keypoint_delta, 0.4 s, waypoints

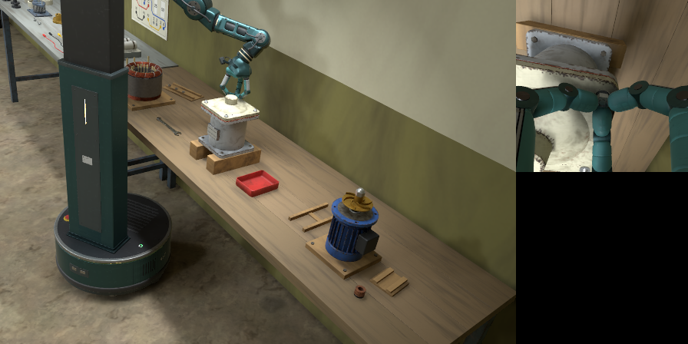R 16 762 1832, -1 100 -1, 94 1 33, 8, tips 0 -13 137, 13 8 136, -7 4 136. Base. Camera 986, 7 51 86, 99 -13 0

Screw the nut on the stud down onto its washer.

R499501505506500488497500517t500498500i501500500m499501500 B500500500
